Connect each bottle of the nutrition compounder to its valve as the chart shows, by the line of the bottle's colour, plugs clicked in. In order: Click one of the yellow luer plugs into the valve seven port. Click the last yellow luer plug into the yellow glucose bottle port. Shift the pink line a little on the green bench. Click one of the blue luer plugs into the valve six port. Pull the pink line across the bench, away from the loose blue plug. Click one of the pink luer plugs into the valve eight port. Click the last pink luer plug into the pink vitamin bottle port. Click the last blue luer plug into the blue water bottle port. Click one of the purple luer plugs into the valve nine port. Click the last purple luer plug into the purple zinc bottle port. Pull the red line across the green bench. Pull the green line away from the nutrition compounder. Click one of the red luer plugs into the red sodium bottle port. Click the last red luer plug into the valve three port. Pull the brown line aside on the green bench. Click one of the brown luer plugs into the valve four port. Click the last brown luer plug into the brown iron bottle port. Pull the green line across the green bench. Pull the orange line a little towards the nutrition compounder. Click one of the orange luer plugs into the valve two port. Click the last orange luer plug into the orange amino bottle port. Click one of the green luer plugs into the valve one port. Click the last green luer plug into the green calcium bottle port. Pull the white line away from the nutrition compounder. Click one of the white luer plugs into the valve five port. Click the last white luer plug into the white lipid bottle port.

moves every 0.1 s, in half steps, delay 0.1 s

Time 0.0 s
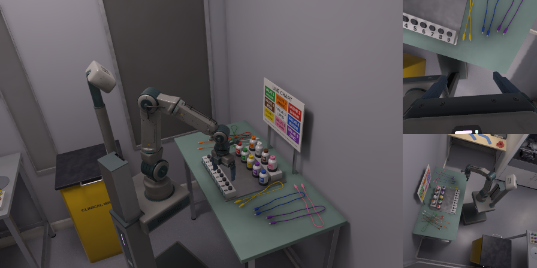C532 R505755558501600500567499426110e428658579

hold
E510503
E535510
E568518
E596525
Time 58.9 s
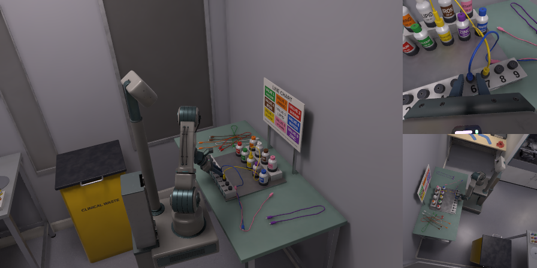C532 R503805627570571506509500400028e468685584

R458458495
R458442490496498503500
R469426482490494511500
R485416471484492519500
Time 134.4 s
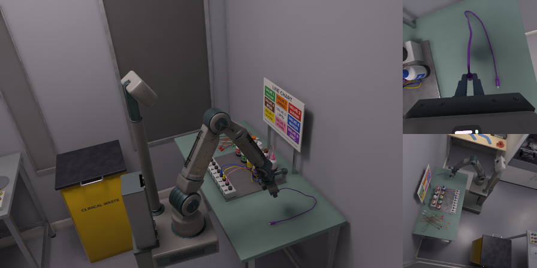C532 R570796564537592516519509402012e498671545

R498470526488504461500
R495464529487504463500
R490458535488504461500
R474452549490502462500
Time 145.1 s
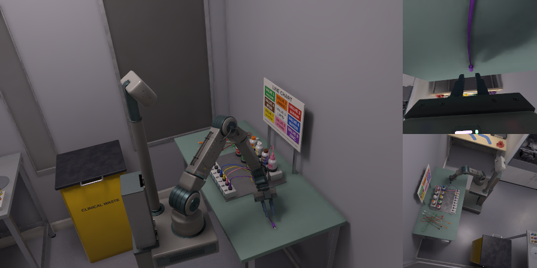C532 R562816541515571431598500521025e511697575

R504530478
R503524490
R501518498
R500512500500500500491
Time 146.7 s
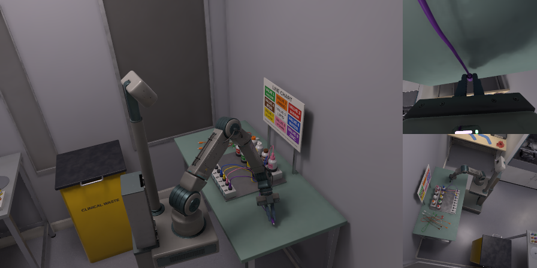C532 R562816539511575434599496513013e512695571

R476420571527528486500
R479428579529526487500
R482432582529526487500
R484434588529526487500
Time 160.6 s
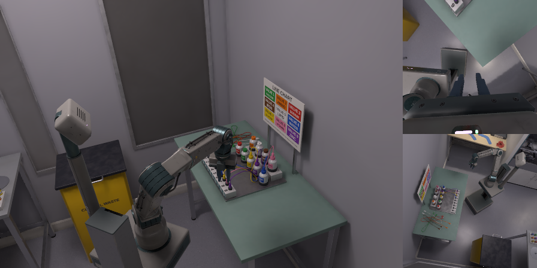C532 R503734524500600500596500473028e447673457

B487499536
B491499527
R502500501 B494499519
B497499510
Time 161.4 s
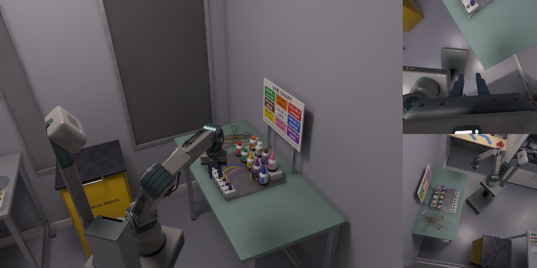C532 R495734530500600500599500485028e449673456

B530500525
B537501530
B543501534
B548502538
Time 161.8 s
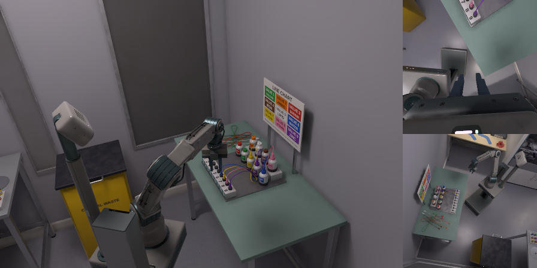C532 R497734548500600500600500491028e455673475

R499500502 B554502540
B559503544
B563503546
B567504548
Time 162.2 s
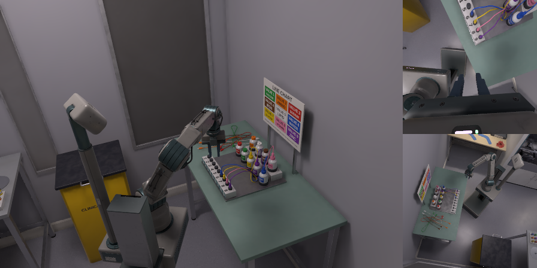C532 R495734575500600500600500500028e460673495

B570504548
B573504550
B575504550
R499500501 B577505550
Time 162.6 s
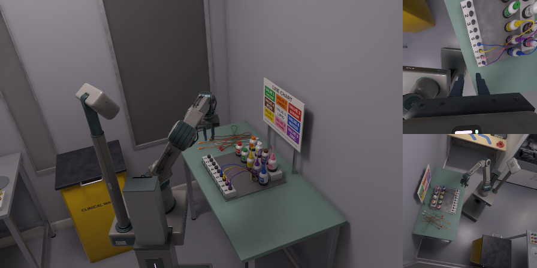C532 R489734613500600500599500514028e465673529

B577505551
B577505549
B576504547
B575504546
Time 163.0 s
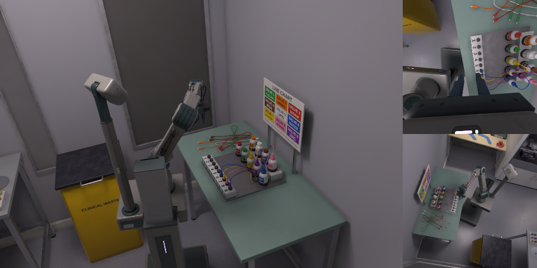C532 R476734655500600500596500529028e465673568

B573504546
B570504545
B567503542
B563503539
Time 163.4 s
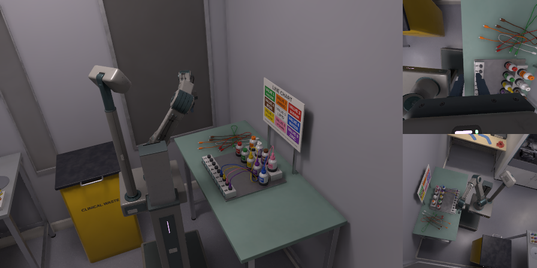C532 R459735692500600499591500542028e460673605

B558503536
B553503534
B548502529
B543502525
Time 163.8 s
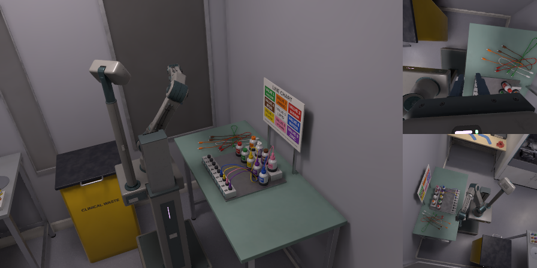C532 R441734720500600499585500552028e452673633

B536501522
B530501518
R503498497 B523501512
B516501508
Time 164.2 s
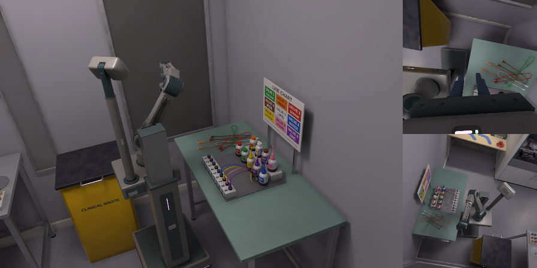C532 R428735737500600499582500558028e445673651

B509501504
R501500497
hold
hold
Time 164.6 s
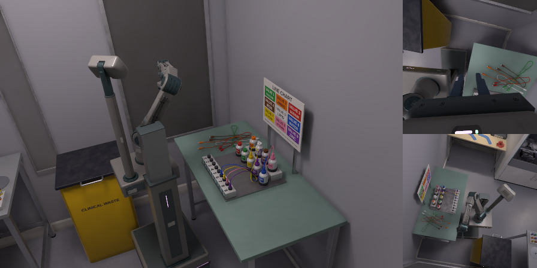C532 R425734741500600499581500559028e443673656

hold
hold
R500502500 B500500500
R500510500e500510500
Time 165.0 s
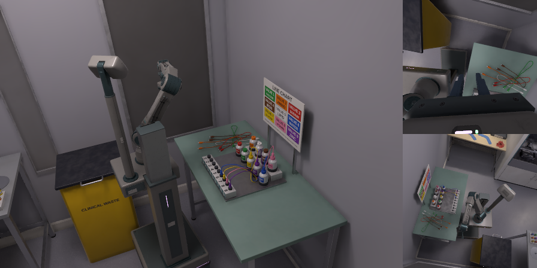C532 R425734741500600499581500559028e443673656

R500524500e500524500
R500536500e500538500
R500546500e500544500
R500556500e501546502
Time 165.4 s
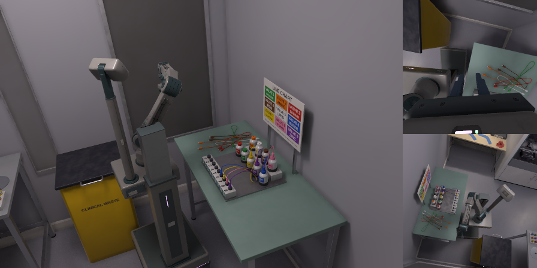C532 R425739741500600499581500559028e443678656

R500552500e500544500
R500546500e500544500
R500542500e500544500
R500542500e500544500
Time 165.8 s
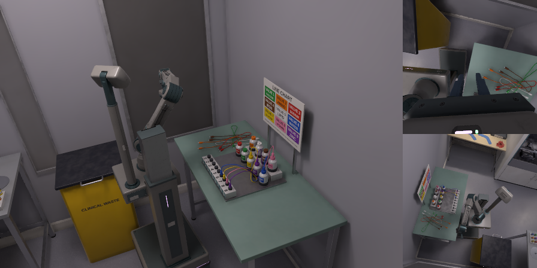C532 R425751741500600500581500559028e444689656

R500542500e500544500
R500542500e500544500
R500544500e500544500
R500546500e500544500
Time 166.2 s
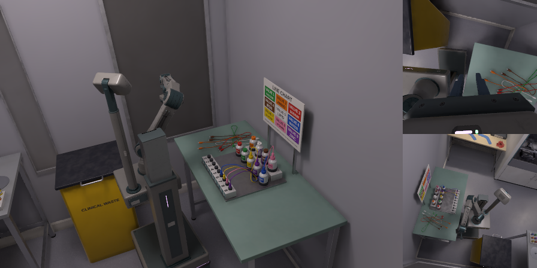C532 R425759741500600500581500559028e444696656

R499544498e500544500
R500542500e500544500
R500540500e500544500
R500536500e498544501
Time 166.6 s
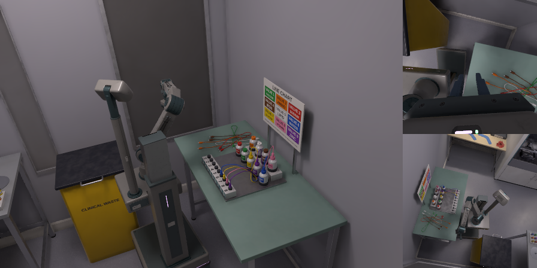C532 R425768741500600500581500559028e444705656

R500524500e497536499
R500512500e500520500
hold
hold
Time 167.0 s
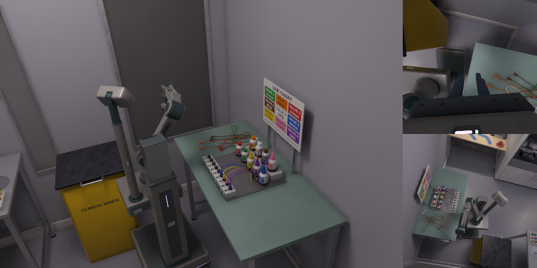C532 R425773741500600499581500559028e443712656

hold
hold
R522496501500502500500
R547490501500506500500
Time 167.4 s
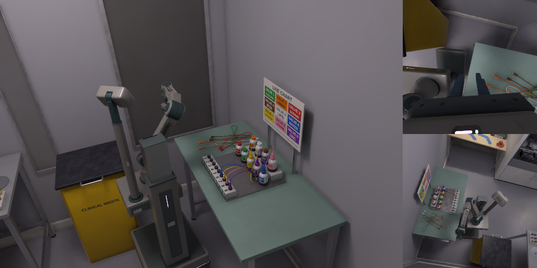C532 R426773741500600499581500559028e443712656

R579482503500512500500
R599476505500516500500
R609476505500518500500e521514499
R613480502500518500500e525518504
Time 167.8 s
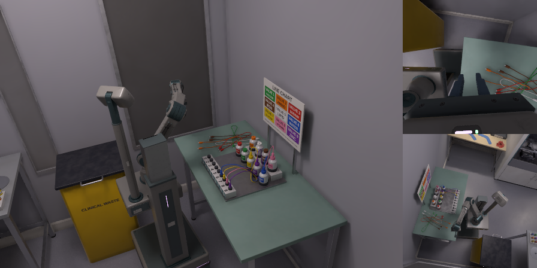C532 R443769742500600499586501551028e445714655

R613486504499518498500e524518509
R613492504499518498500
R614502506499520498500
R613510504499522498500
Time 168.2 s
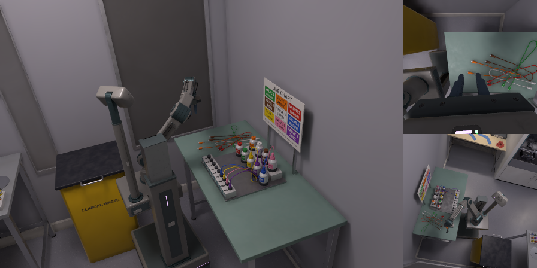C532 R469767742499600499593501538028e452719658

R611518505499524498500
R607524504501526497500
R590528503501526497500
R566526503499526498500
